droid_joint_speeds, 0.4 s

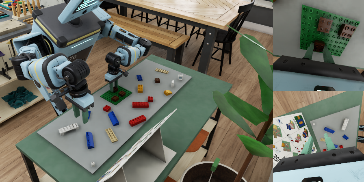R joints 141 40 -96 48 97 -107 -78, 619 -435 289, -2 0 -100, -100 7 2, 39. L joints 99 24 -83 122 73 -99 94, 369 51 35, 0 0 -100, -3 -100 0, 30. Torso joints 364. Base. Camera 1175 -880 938, -45 66 -60, 81 59 4

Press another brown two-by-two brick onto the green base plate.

[-0.14, -0.15, 0.02, -0.30, -0.05, 0.10, -0.15, 0.65, 0.00, 0.00, 0.01, -0.01, 0.01, 0.01, -0.01, 0.59, 0.000, 0.000, 0.000, 0.000]
